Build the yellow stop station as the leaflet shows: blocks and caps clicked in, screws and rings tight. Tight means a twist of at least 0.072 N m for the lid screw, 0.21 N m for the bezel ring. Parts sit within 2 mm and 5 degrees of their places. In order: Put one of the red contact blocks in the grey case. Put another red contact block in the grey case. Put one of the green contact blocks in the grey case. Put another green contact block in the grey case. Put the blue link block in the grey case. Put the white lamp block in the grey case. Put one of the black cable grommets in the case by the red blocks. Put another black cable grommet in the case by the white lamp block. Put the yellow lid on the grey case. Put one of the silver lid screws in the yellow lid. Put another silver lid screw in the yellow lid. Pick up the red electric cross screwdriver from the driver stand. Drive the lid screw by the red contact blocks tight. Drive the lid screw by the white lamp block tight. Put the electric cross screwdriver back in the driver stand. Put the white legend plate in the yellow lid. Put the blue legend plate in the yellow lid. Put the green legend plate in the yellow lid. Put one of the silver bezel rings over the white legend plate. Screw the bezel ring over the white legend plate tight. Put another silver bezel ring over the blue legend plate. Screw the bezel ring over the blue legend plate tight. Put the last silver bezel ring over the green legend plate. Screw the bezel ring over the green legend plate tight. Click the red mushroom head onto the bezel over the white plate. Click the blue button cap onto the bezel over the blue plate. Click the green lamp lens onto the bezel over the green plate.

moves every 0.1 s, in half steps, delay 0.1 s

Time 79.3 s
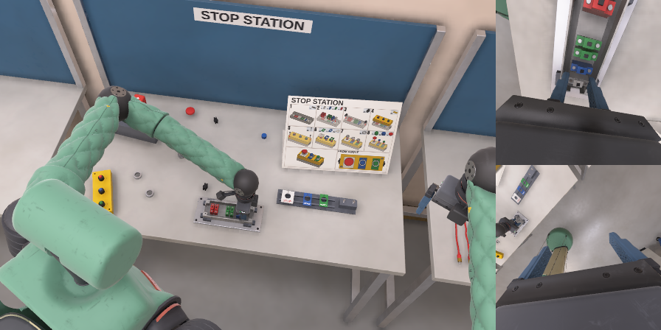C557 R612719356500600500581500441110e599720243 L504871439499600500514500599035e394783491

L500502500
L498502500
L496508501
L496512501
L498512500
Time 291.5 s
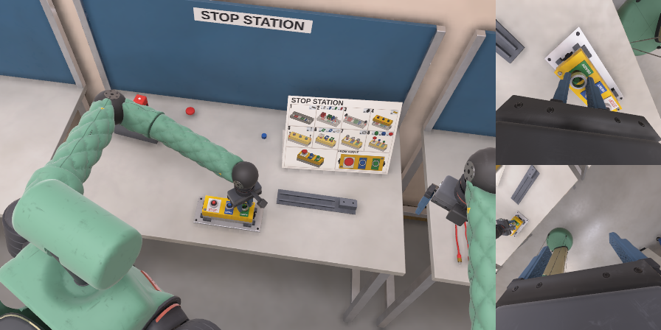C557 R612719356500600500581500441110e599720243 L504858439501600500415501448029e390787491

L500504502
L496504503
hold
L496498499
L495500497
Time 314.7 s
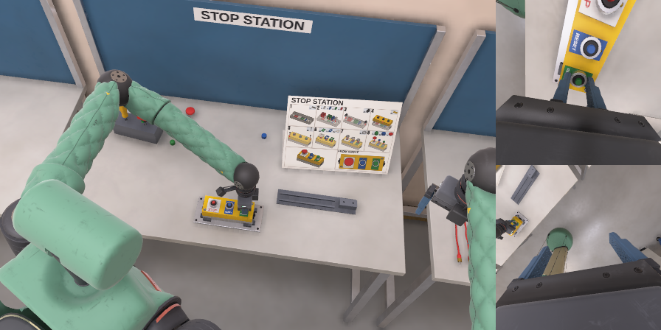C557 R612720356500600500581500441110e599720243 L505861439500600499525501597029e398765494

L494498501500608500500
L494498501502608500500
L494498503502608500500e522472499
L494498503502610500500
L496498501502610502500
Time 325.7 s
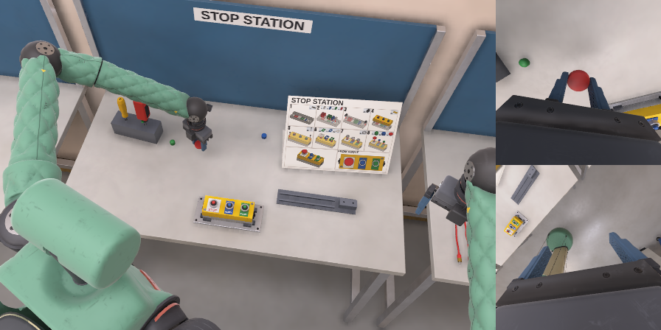C557 R612720356500600500581500441110e599721243 L461856499500600501576501435038e351739494

L520476400e539490506
L518482402
L522478402
L522484400
L523480396
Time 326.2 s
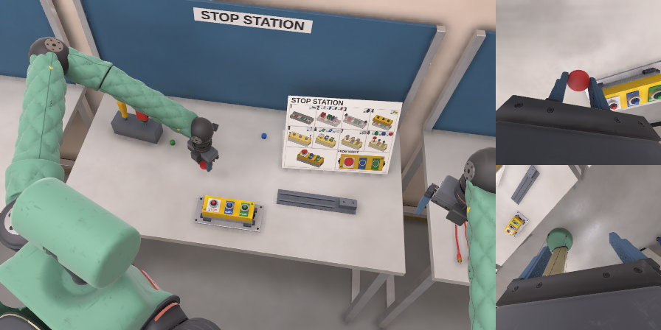C557 R612720356500600500581500441110e599720243 L468851472500600501576501435038e360737496

L524482398e569498504
L525484393e579500503
L521496408e575506501
L515512433
L507522463
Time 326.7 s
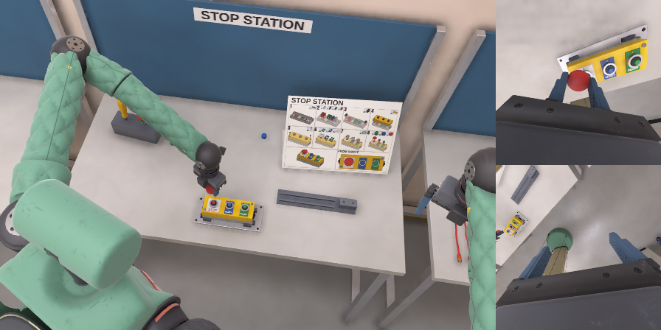C557 R612720356500600500581500441110e599721243 L475849446500600501576501434038e376737497

L500520486
L496516499
L496510501
L498506500
hold
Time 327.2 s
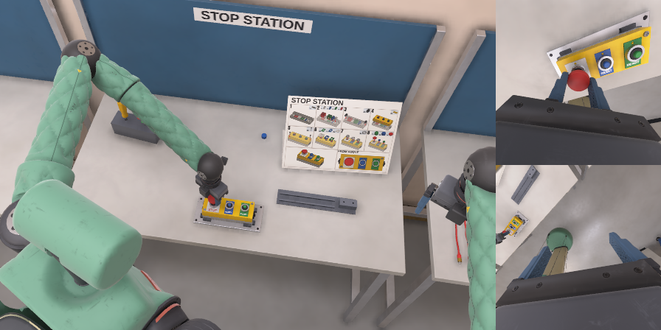C557 R612719356500600500581500441110e599720243 L476854443500600501576500434038e378740497

hold
hold
hold
hold
L496504499
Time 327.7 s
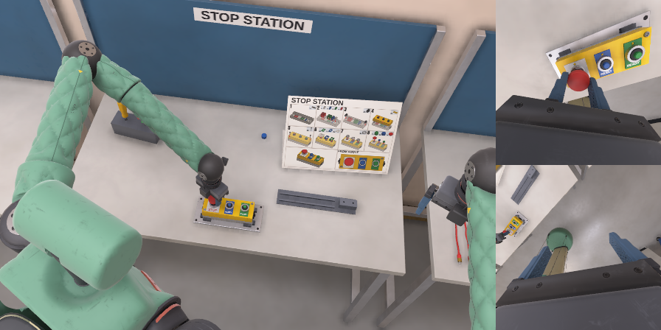C557 R612719356500600500581500441110e599720243 L476854443500600501576500434038e378740497

L493510497
L496508499
L498502500
L498500500
L496500499
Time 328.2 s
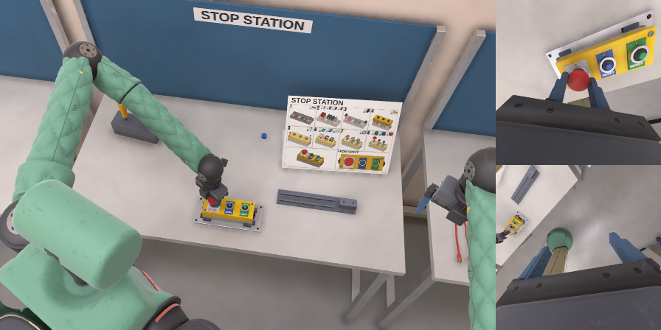C557 R612719356500600500581500441110e599721243 L476856443500600501576501434038e379742497

L495500497
L497502496
L498506498
L496508499
L496512499
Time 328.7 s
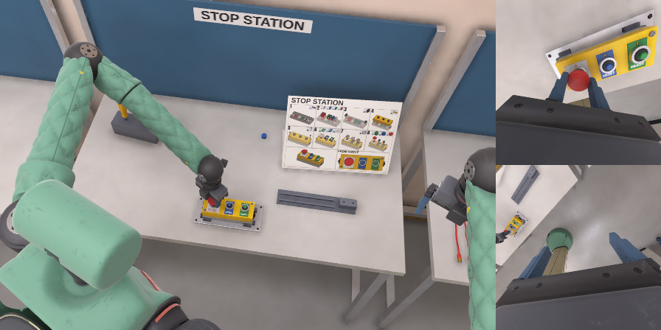C557 R612719356500600500581500441110e599720243 L476857442500600501576501434038e379742497

L496516501
hold
L496508501
L496498501
L496486501
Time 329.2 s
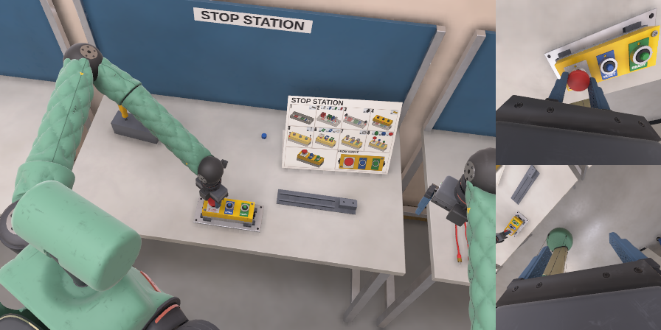C557 R612720356500600500581500441110e599720243 L476858442500600501575501434038e379743497

L496484501
L496486499
hold
hold
hold
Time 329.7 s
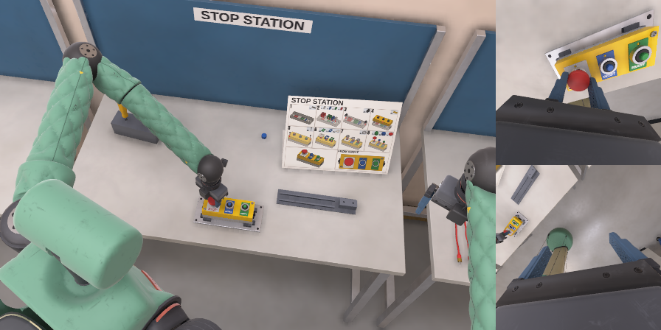C557 R612719356500600500581500441110e599721243 L476856442500600501575500434038e378742497

hold
hold
L496502501
L496510499
L496516499e520508499
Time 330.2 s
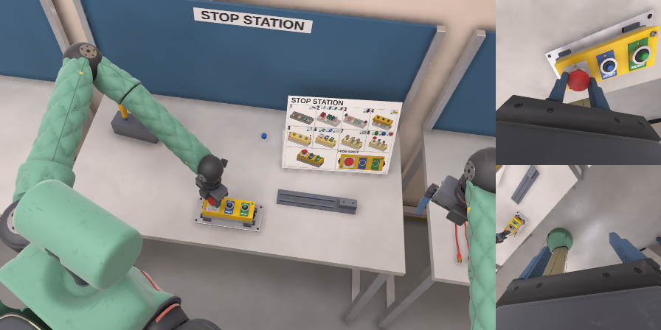C557 R612719356500600500581500441110e599720243 L476858442500600501576500434038e378743497

L496518499
L496520501
hold
L498510500
L498502502498500500514
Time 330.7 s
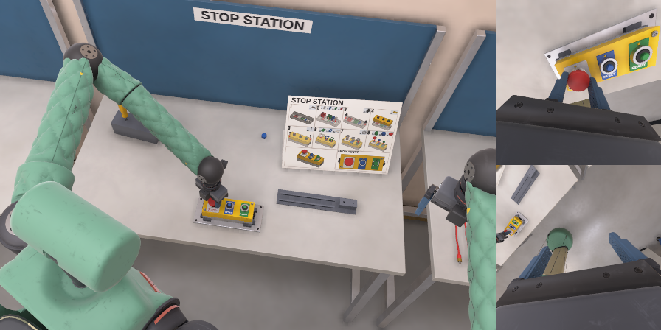C557 R612720356500600500581500441110e599720244 L476858442500600501576501434038e380742497

L498500502498500500510
hold
hold
L495494497
L495486497
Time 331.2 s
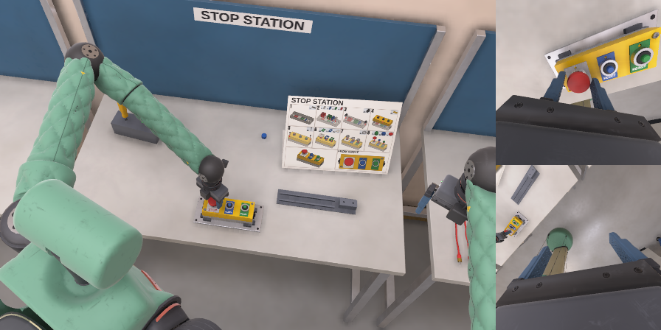C557 R612719356500600500581500441110e599721243 L476858443500600500576501434048e379742497

L496476499
L498468498
L498466502
L507466519500502500500
L518470540500504500500
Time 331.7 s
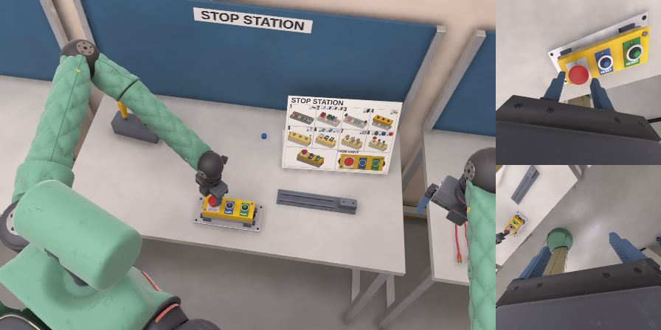C557 R612719356500600500581500441110e599721243 L477850444500600500575501434048e377738497

L531484562500506500500e514490498
L541500577500508500490e520496501
L547508588500508498500e524504501
L545514588502508498500
L545518588502508500500
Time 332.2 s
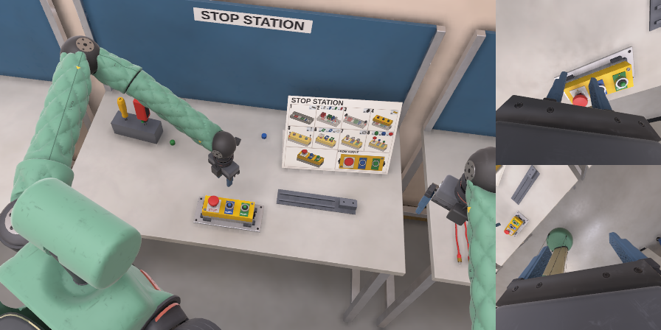C557 R612720356500600500581500441110e599720243 L488851465500600500570500429038e380737497

L548514592500508500500
L548516592500508500500e546520497
L546516594502508500500
L548514592502508498500
L545512587502508498500
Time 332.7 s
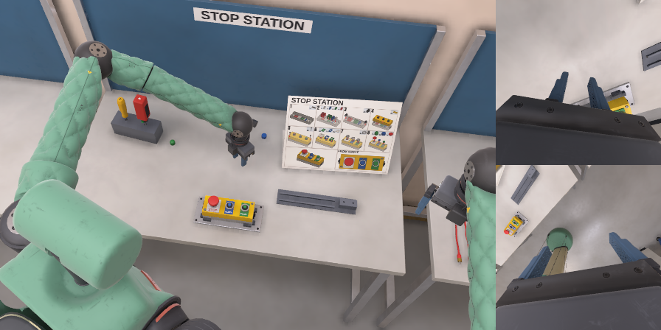C557 R612719356500600500581500441110e599721243 L501856491500600500565500424038e388742497

L547514586502508500500
L549516588502508500500e565532491
Re506498513 L545518590502508498500e567538488
L546518592502508498500e567544486
L543524591500508500500e572552482
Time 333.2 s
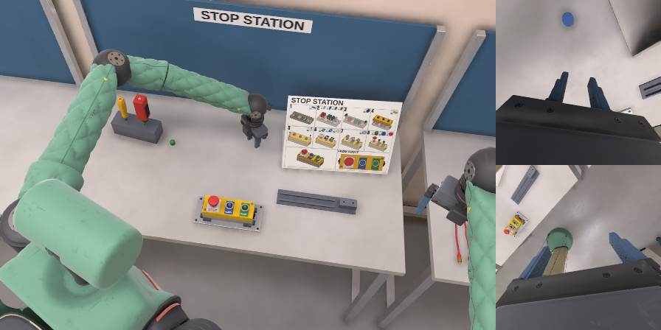C557 R612719356500600500581500441110e599721243 L515861516500600500559500419038e402750495

L541530585502506500500e580560478
L534534570502506500500e573560475
L526536551502506498500e572558478
L512534525
L501524506
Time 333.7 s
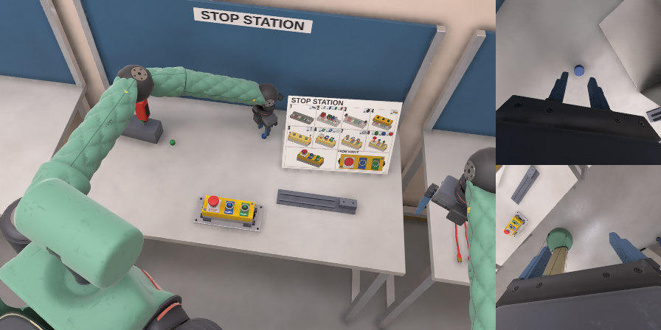C557 R613720356500600500581500441110e599721243 L523870533500600500555500416038e415761491

L498514500502500500500
L498506498
L498502498
hold
hold
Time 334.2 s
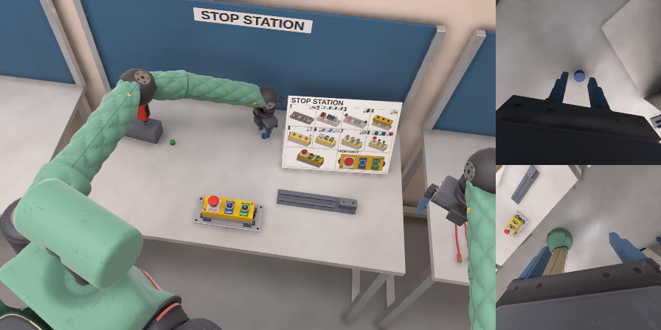C557 R612719356500600500581500441110e599721243 L523873533500600501554500416038e416762491

hold
L495506497
L495516495
L495518495
L498514498
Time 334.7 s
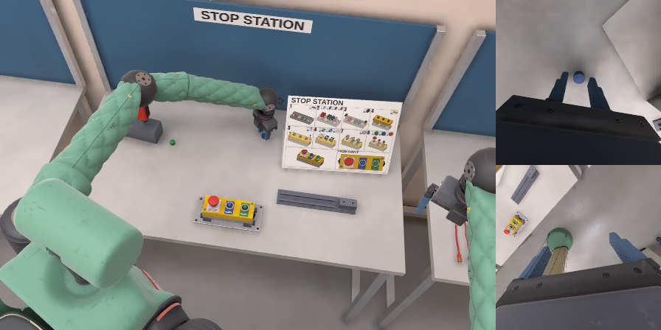C557 R612719356500600500581500441110e599721243 L523876532500600500554500416038e416764490

L498508498
L498504498
hold
hold
L496496499500500500473
hold
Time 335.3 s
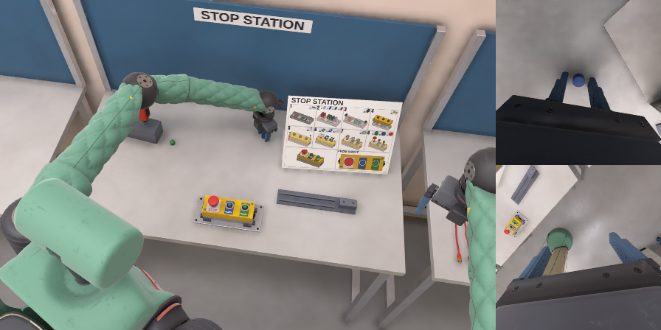C557 R612719356500600500581500441110e599721243 L523878532500600501554500416038e417765490

hold
hold
L498494500
L498486498
L495474497
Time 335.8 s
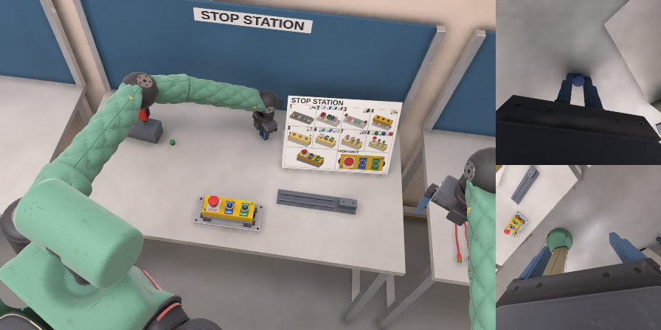C557 R612719356500600500581500441110e599721243 L523877532500600500555500416021e416765490

L489460481
L482452462
L472454435
L463460414
L460466405e469464509
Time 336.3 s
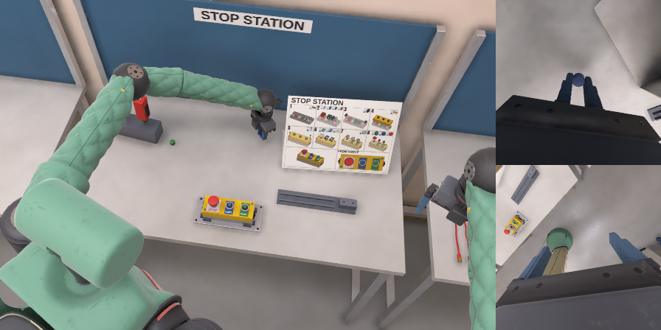C557 R612719356500600500581500441110e599721243 L519868521500600501555501416021e406755494

L462470404
L462472404
L460476405
L461474409
Re504496516 L458472405e486480502
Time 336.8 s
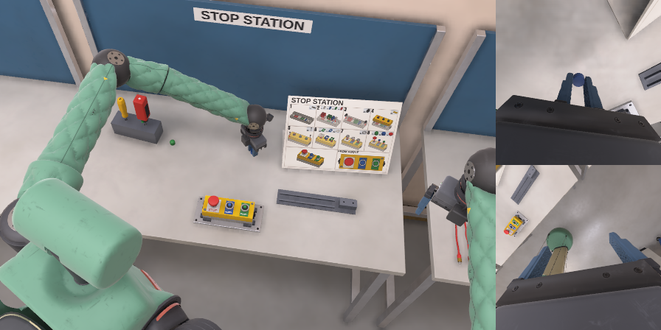C557 R612720356500600500581500441110e599721243 L509860495500600501555501416021e395745496

L462474406e494480501
L468474406e500486498
L468474402e500488500
L462476404e500492498
L462470404e502486500
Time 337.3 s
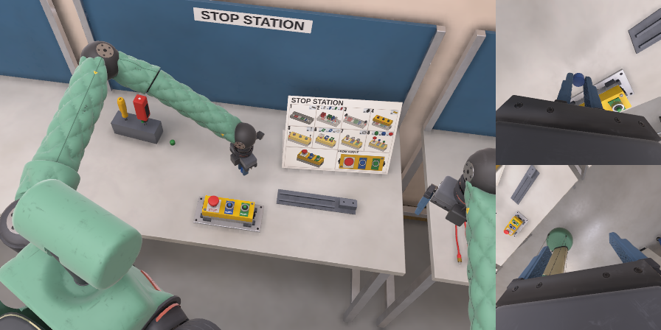C557 R612719356500600500581500441110e599720243 L501853469500600501555501416021e391738496

L460480407e504494499
L467476408e514490498
L465492410e520504497
L474502433
L482516456
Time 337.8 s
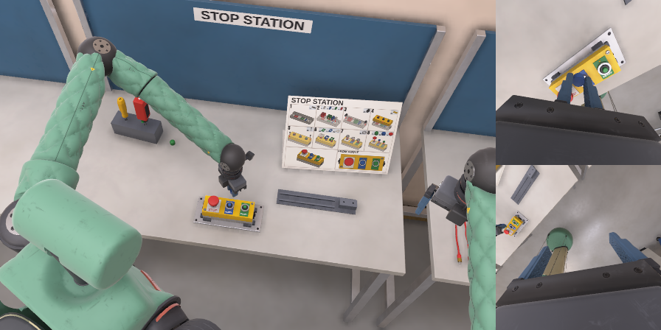C557 R612719356500600500581500441110e599721243 L492849445500600501554501416021e392736496

L491518477
L497514494
L498514500
L496516501
L496512501
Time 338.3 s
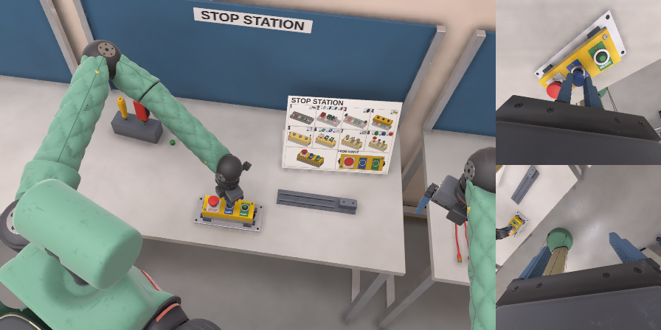C557 R612720356500600500581500441110e599721243 L491854441500600500555500416021e394740496

L498506500
L498502500
hold
hold
hold
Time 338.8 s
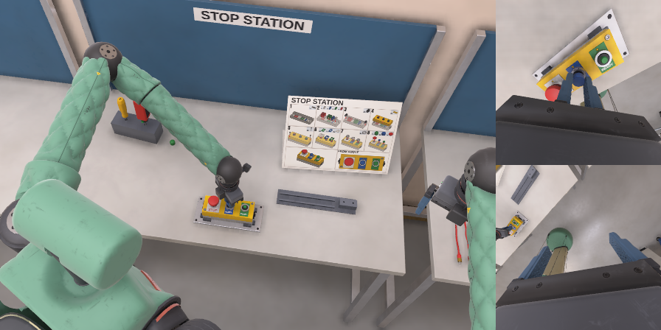C557 R612719356500600500581500441110e599721243 L491856441500600500554500416021e394741496

L496504499
L496508499
hold
L498500500
L496500499
L494500499
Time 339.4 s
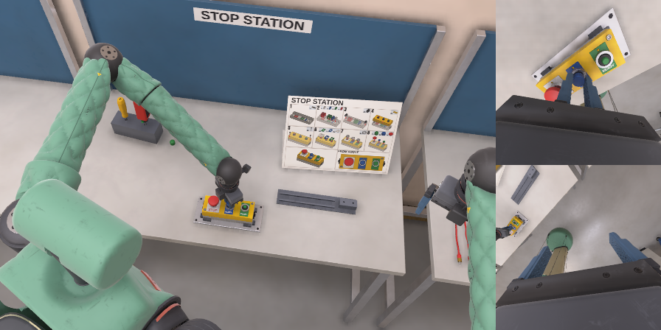C557 R612719356500600500581500441110e599721243 L491857441500600500555500416021e394742496

L495500497
L497502496
L498504498
L496508501
L496510501
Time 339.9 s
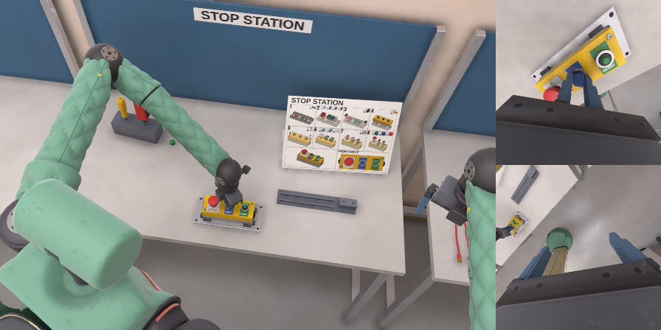C557 R612719356500600500581500441110e599721243 L490859441500600501555501416021e394743496

L498512500
hold
L498508498
L498498498e510500499
L498488498e508492499
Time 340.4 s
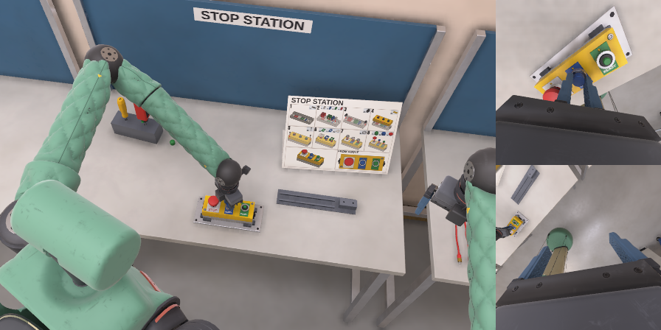C557 R612719356500600500581500441110e599721244 L490859441500600501555501416021e395743496

L498484498
hold
hold
hold
hold
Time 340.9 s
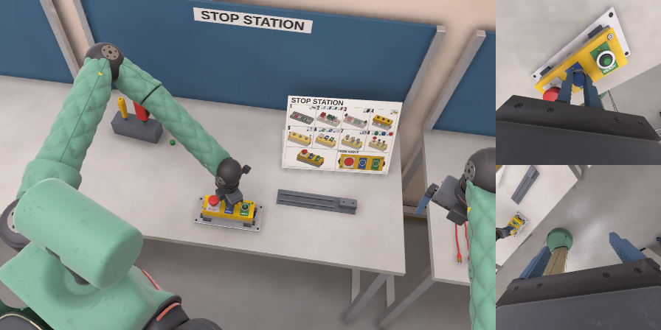C557 R612719356500600500581500441110e599721243 L490858440500600500554500416021e395741496

hold
L498504500
L498510500
L498512498
L496510499
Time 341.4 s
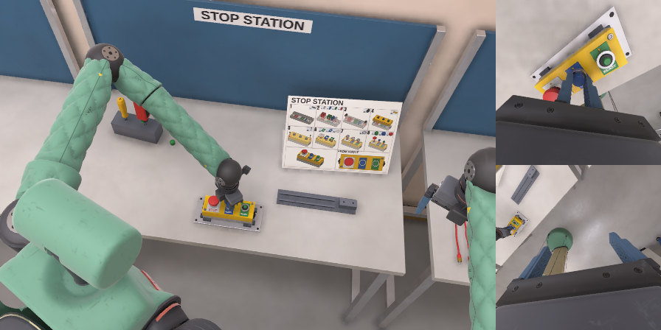C557 R612719356500600500581500441110e599720243 L490859441500600500555501416021e395742496

L496512499
hold
L498506498
L498502498500500500515
L498502498500500500509
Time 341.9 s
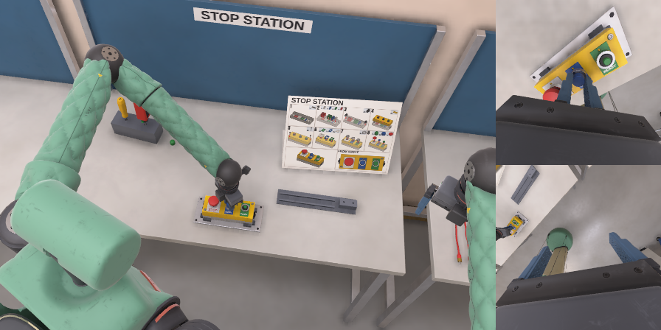C557 R612720356500600500581500441110e599720244 L490859441500600501555501416021e395742496

hold
L496498499
hold
hold
L496496499
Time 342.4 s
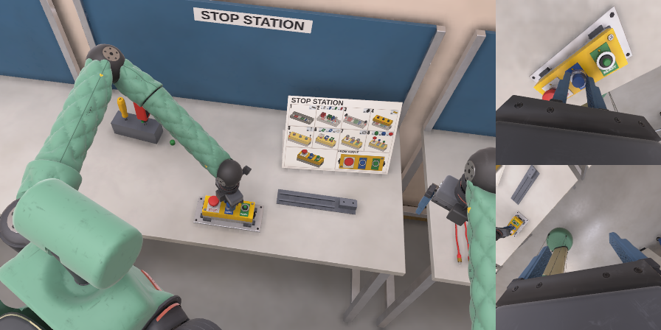C557 R612719356500600500581500441110e599720243 L491859441500600501555501416030e395743496

L496486499
L498472500
L498462500
L495458505
L482460519e480474501
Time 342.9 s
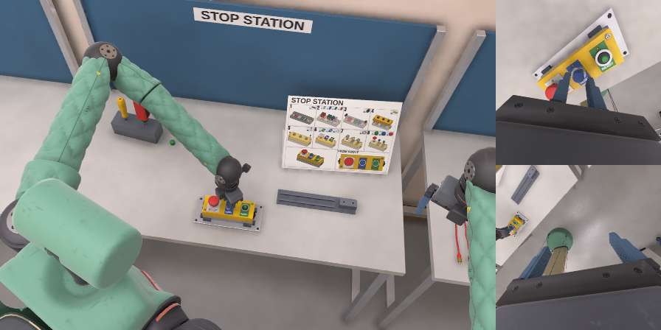C557 R612720356500600500581500441110e599720243 L490853441500600501555501416030e393739496

L469468535500500500508
L456484557
L442498577
L438508586e420502503
L438512586e425500501
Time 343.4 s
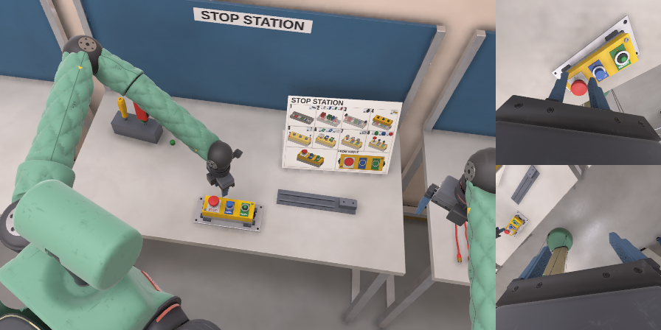C557 R612719356500600500581500441110e599720243 L480849455500600500555500416038e373735497

L439512584e431504498
L437514582e431508496
L436514578e422530493
L436516578e422546491
L435518584
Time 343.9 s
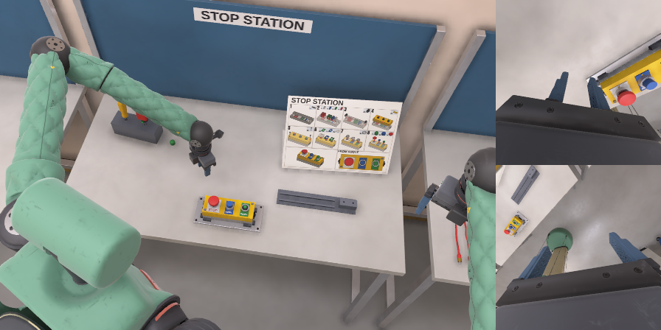C557 R612720356500600500581500441110e599721243 L463853477500600500554500416038e350740494

L436514588
L434518586
L433514584
L437516582e464508489
L439516580e475506492
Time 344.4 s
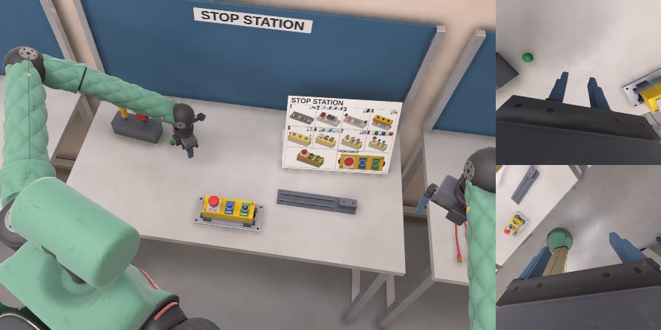C557 R612719356500600500581500441110e599721243 L445858501500600500555500416038e333743490

L441518579e479510493
L442520575e483510494
L450532562e494520499
L460538548e503520504
L479534523e519516507
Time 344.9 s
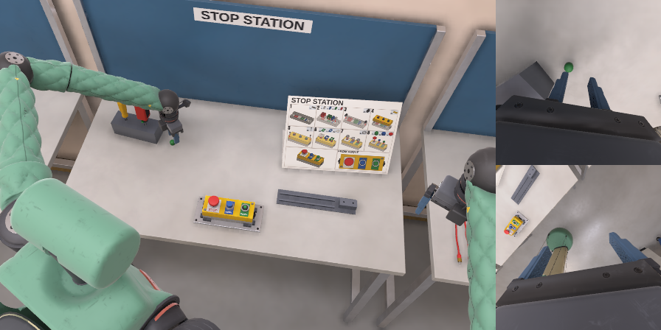C557 R612719356500600500581500441110e599721243 L431865520500600500555500416038e327746488

L493528507
L500516500
L498510498
hold
hold
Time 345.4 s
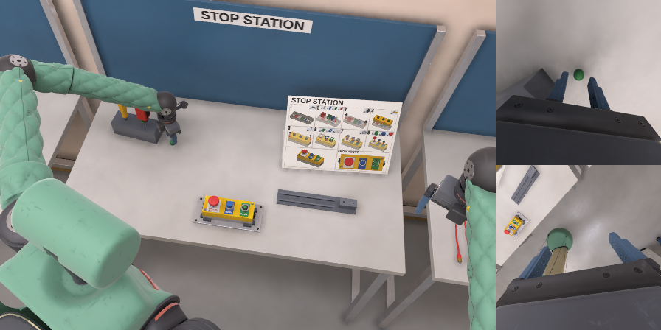C557 R612719356500600500581500441110e599721243 L429872522500600501555501416038e328748488

hold
hold
L498508498
L497520496
L497526496
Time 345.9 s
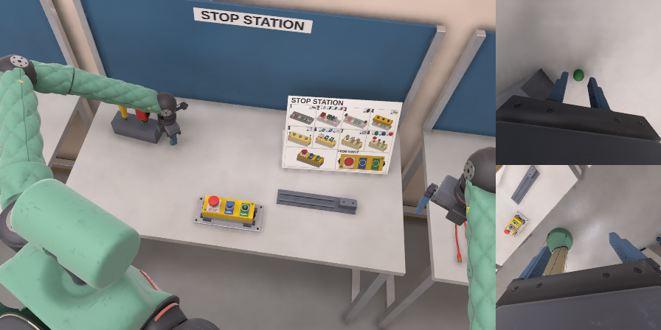C557 R612719356500600500581500441110e599721243 L429874522500600501555501416038e329749488

L498524498
L496516499
L498506498
hold
L498498498
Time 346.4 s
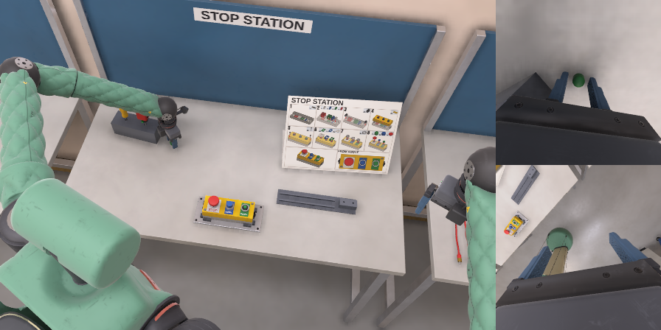C557 R612719356500600500581500441110e599721243 L429878522500600501555501416038e330751489

L498498498500500498473
hold
hold
hold
L498496500
L498486498
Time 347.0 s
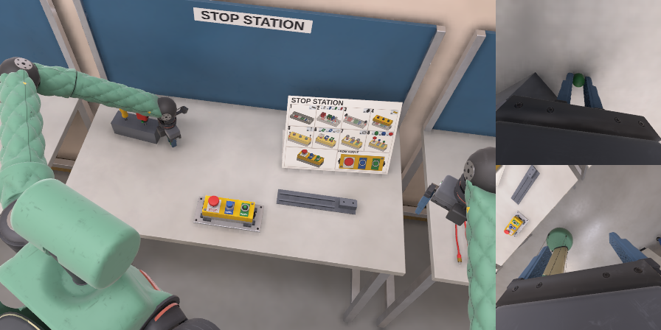C557 R612719356500600500581500441110e599721243 L429878522500600500555500416021e329751489

L499474496
L512462482
L527456466e523482509
L547456447
L561460433
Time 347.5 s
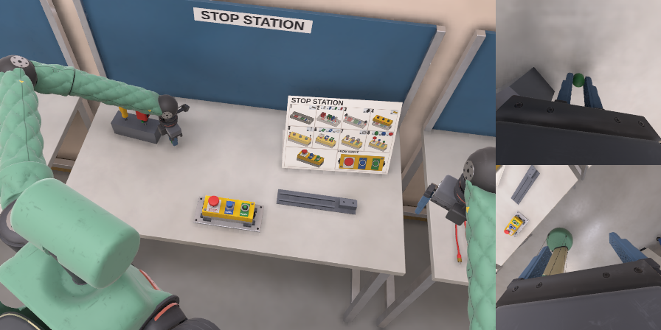C557 R612719356500600500581500441110e599721243 L434870517501600501555500416021e330746489

L566470424
L568474422e565492519
L565476418
L563476418500500500500
L565476420
